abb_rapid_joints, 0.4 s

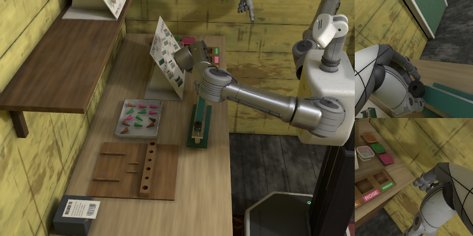R joints 72 134 -57 111 -93 86 -115, 348 -609 332, 0 0 -100, 42 -91 0, 104, tips 9 -10 133, 25 112 135, 7 113 135, -11 113 131. L joints 102 13 -82 74 134 -61 -60, 528 -224 120, 0 1 -100, 65 76 1, 35, tips 14 -25 134, 26 -76 136, 6 -76 136, -11 -46 62. Torso joints 640. Base. Camera 447 1370 1189, 10 -78 -61, -99 -12 0
T_ROB_R: MoveAbsJ [71.8,133.7,-57.4,111.5,-92.7,86.1,-115.0], vmax, fine, tool0;
T_ROB_R: g_MoveTo 103.7;
T_ROB_R: Set_thumb [8.8,-9.9,133.1];
T_ROB_R: Set_index [24.9,112.2,134.9];
T_ROB_R: Set_middle [6.5,112.7,135.3];
T_ROB_R: Set_ring [-11.4,113.1,131.3];
T_ROB_L: MoveAbsJ [101.6,13.3,-82.3,74.3,133.7,-61.4,-60.4], vmax, fine, tool0;
T_ROB_L: g_MoveTo 34.8;
T_ROB_L: Set_thumb [14.3,-24.7,134.1];
T_ROB_L: Set_index [26.5,-75.7,135.7];
T_ROB_L: Set_middle [6.3,-75.5,135.6];
T_ROB_L: Set_ring [-11.1,-45.8,61.5];
Set_torso [639.8];
Set_base [0.0,0.0,0.0];

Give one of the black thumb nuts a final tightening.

T_ROB_R: MoveAbsJ [71.8,133.6,-57.3,111.3,-92.7,86.2,-115.1], vmax, fine, tool0;
T_ROB_L: MoveAbsJ [111.4,19.4,-97.1,91.3,129.8,-31.8,-27.4], vmax, fine, tool0;
T_ROB_L: g_MoveTo 34.9;
T_ROB_L: Set_thumb [14.6,-25.2,134.1];
T_ROB_L: Set_index [26.0,-76.5,135.7];
T_ROB_L: Set_middle [6.3,-75.5,135.5];
T_ROB_L: Set_ring [-11.1,-43.7,70.7];
